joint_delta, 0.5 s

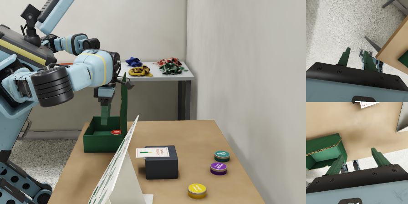R joints 150 73 -109 130 107 -95 73, 362 -325 179, -8 1 -100, -30 -95 2, 84. L joints 141 69 -103 124 96 -89 53, 430 320 162, 7 -1 -100, -1 -100 0, 40. Torso joints 362. Base. Camera 162 -1507 582, 30 91 -28, 95 -31 -1

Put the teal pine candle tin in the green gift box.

R442514504365345550417500
